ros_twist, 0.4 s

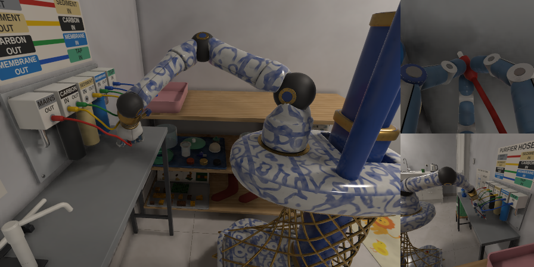R 617 -88 825, 33 -54 -77, -41 66 -63, 9, tips 0 -10 144, 12 5 145, -12 6 145. Base. Camera 297 602 1226, 5 -89 -46, -100 -6 1

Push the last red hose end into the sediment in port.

twist: {linear: {x: -0.041, y: 0.036, z: -0.006}, angular: {x: -0.05, y: -0.02, z: 0.07}}
gripper: {position: 0.000}
thumb: {thumb_x: 0.000, thumb_y: 0.000, thumb_z: 0.000}
index: {index_x: 0.000, index_y: 0.000, index_z: 0.000}
middle: {middle_x: 0.000, middle_y: 0.000, middle_z: 0.000}
cmd_vel: {linear: {x: 0.000, y: 0.000}, angular: {z: 0.000}}
